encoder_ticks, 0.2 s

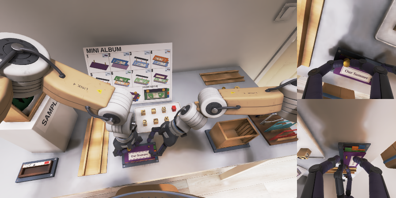R joints 70 26 -102 102 -40 -6 -30, 304 -25 37, -7 58 -81, -99 -10 1, 32, tips 0 -24 146, 0 24 146. L joints 92 -6 -126 98 -55 -3 -49, 296 66 20, 0 1 -100, 48 -88 -1, 12, tips 0 15 130, 0 -13 131. Torso joints 599. Base. Camera 93 -5 603, 63 -3 -77, -5 -100 0
2840,2347,884,3210,1596,1975,1710,32,0,-24,146,0,24,146,3094,1978,619,3160,1426,2015,1494,12,0,15,130,0,-13,131,599,0,0,2048

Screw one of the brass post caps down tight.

2834,2344,879,3208,1601,1963,1703,36,0,-24,146,0,27,148,3096,1979,620,3164,1426,2014,1494,0,0,-1,119,0,11,113,599,0,0,2048
